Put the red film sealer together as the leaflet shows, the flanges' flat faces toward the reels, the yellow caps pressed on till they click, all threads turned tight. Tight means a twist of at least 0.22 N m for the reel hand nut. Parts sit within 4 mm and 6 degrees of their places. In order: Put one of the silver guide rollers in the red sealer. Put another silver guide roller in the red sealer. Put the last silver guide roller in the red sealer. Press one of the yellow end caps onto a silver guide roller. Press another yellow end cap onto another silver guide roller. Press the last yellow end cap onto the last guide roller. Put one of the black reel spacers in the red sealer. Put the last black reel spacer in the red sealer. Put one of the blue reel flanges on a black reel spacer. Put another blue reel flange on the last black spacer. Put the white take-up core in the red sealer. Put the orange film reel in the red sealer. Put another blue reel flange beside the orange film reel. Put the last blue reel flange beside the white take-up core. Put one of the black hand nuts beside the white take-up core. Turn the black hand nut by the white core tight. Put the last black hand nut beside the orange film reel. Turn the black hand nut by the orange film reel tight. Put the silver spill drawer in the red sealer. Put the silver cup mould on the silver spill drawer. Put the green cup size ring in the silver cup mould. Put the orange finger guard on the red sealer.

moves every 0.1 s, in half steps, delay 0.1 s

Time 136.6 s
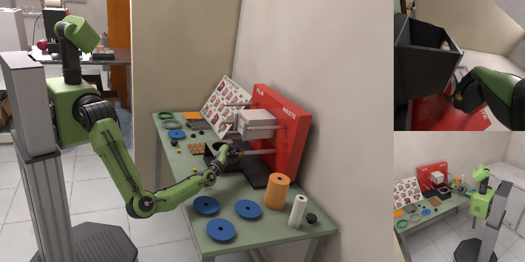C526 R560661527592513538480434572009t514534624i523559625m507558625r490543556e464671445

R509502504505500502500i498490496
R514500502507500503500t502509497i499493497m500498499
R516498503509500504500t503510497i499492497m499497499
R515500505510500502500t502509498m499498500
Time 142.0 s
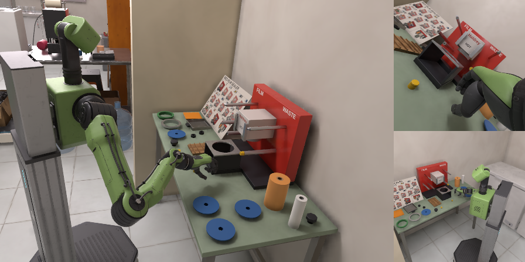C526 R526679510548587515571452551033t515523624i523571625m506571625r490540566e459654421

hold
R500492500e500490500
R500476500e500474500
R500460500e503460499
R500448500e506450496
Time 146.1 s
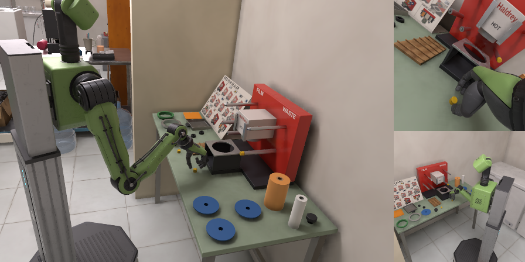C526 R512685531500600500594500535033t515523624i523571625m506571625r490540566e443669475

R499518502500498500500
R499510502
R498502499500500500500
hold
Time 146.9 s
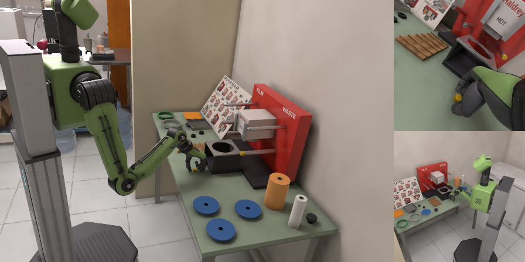C526 R512689532500600500593500536028t515525624i523568625m506568625r490540566e442669474

Rt500503500i500495500m500495500
Ri500495500m500495500
Rt499503500i500495500m500495500
Rt499503500i500495500m500495500
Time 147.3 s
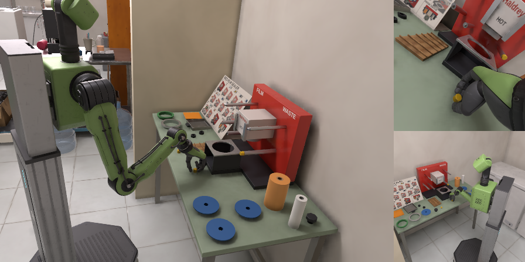C526 R512689532500600500593500536019t515528624i523562625m506562625r490540566e442669474

Rt500503500i500495500m500495500
Rt500503500i500495500m500495500
Rt500501501i500495500m500495500
Rt500501500i500499500m500499500
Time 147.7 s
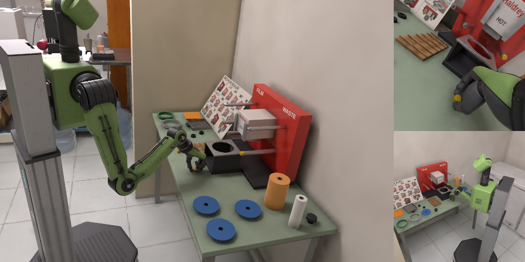C526 R512688532500600500593500536012t515529625i524557626m506556626r490540566e442669474

Rt501508498i499497498m500498498r500500499
Rt502515495i499495497m500495496r500500497
Rt502518494i499493497m500493496
Rt502516495r500500497
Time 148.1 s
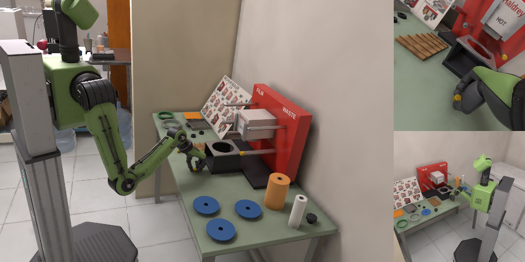C526 R512689532500600500593500536010t515532624i524557625m506556624r490540564e442669474

Ri498491497m500493497r500500497
hold
Rr500500497
hold
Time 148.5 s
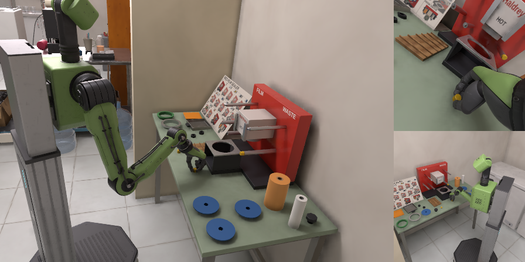C526 R512689532500600500593500536009t515532624i524557625m507556625r490540560e442669474

Rr500501497
R502490501
R502476501
R501458498496498498500r500501499
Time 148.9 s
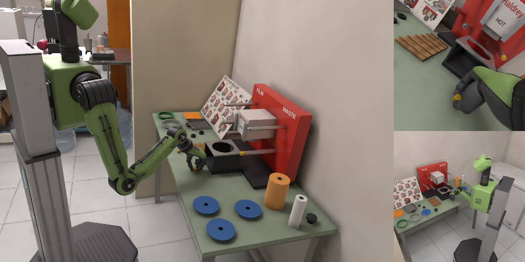C526 R512686532500600500593500536009t515532624i524557625m507556625r490541557e443669475

R500446491493494497500
R498442475479482493500
R498444460467470490500
R501450454462464487500
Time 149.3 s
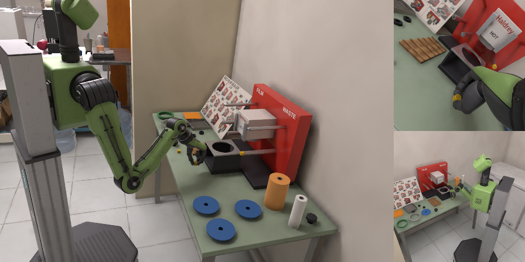C526 R512674526507599486588501548009t515532624i524557625m507556625r490542556e449667475

R505460456460460486500
R507468459460458486500
R509470465461458485500
R514470469464458484500
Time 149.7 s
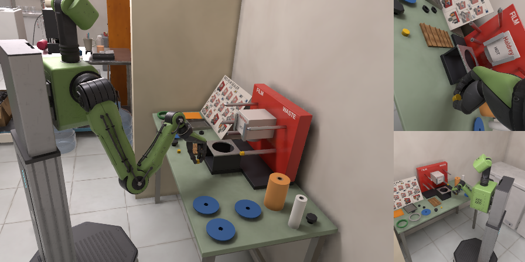C526 R514666516525589462570510571009t515532624i524557625m507556625r490542556e453665471

R518470475464460484500
R522470481464460482500
R524470487467460481500
R523472493473466481500
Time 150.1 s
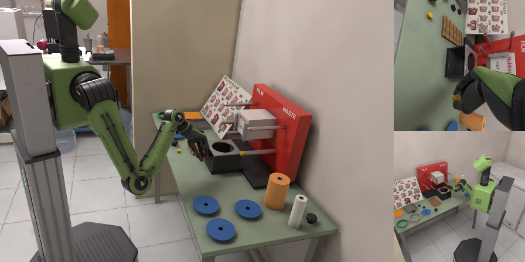C526 R520659511550572452548523585009t515532624i524557625m507556625r490542556e456663468

R520476500479474484500
R511486500486484492500
hold
hold
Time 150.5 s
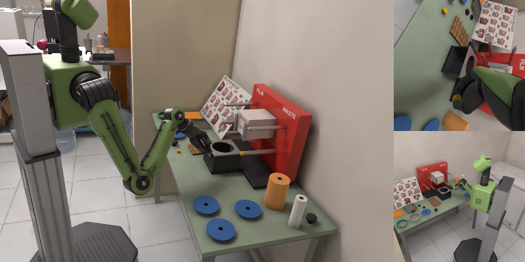C526 R523655511561564453538529588009t515532624i524557625m507556625r490542556e457662468

R500500500
B500500501
B500500510
B500500526
R501500503 B500500543
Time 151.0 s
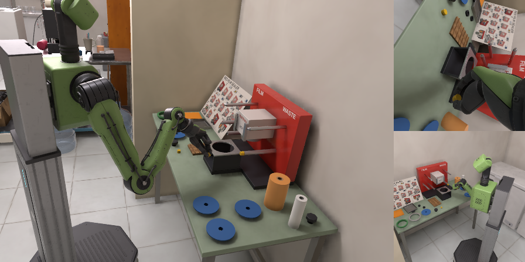C526 R523655514562564454537529589009t515532624i524557625m507556625r490542556e458662468

R500500504 B500500556
B500500563
R499500502501500498500 B500500563
B500500556
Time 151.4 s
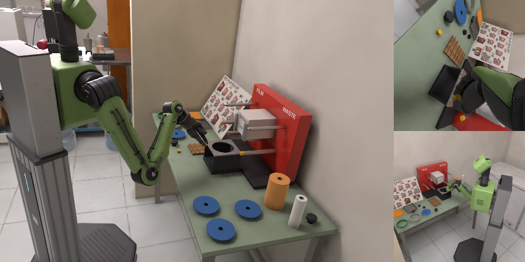C526 R518655542570564467519528594009t515532624i524557625m507556625r490542556e463663485

R498500499500500500500 B500500543
R499500497 B500500527
hold
R501500498
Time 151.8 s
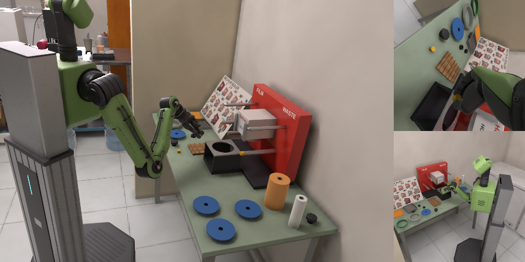C526 R514655554572564473510528595009t515532624i524557625m507556625r490542556e464662492

Rt503516495r500501499
hold
hold
R505498504493486492500
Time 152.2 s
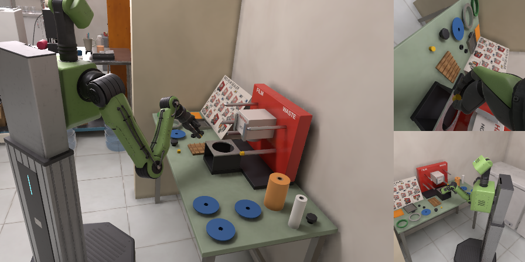C526 R514655553572564473510528595009t516532624i524557625m507556625r490543555e464662492

R512494508484472482500
R520494514478464475500
R525496518476460471500
R530498522473460468500
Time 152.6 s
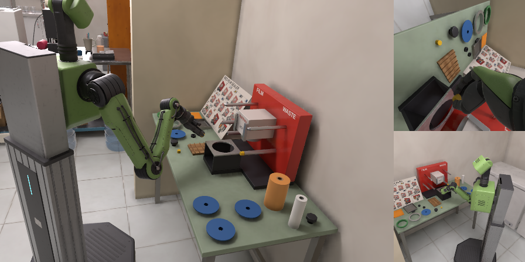C526 R519654556587546484494543590009t516532624i524557625m507556625r490543555e464663490

R534500526474460466500
R541506532472462465500
R546512534469462466500
R553520539467464465500
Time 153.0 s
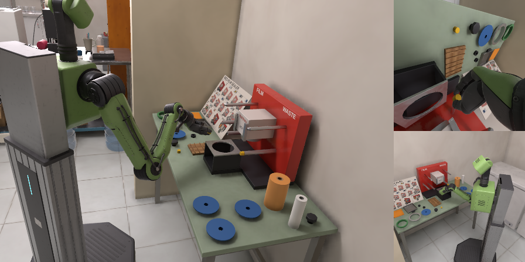C526 R528654564598522504483564575009t516532624i524557625m507556625r490543555e464663489

R556528541469466466500
R553530537474470471500
R545530531478478477500
R530524520485484484500
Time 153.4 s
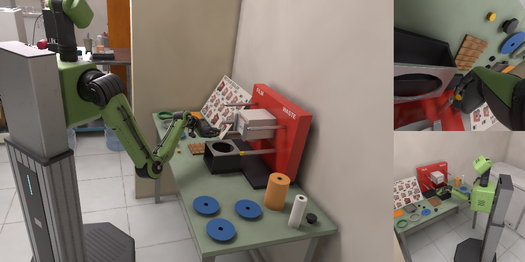C526 R540659572597503523484582556009t516532624i524557625m507556625r490543555e465662492

R517514512492492490500
R506506505495496496500m499494498
hold
hold
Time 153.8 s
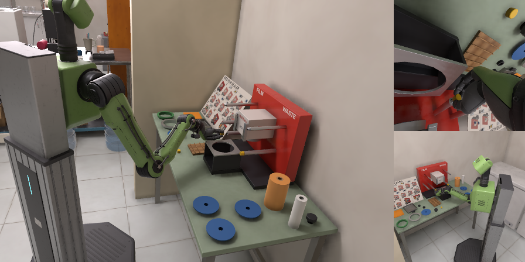C526 R542661574596500527486585551009t516533624i524557625m506556625r490543555e465662492

hold
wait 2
Rt501513496i498492497m500495498
Rt501510497i498493498m500496498
hold
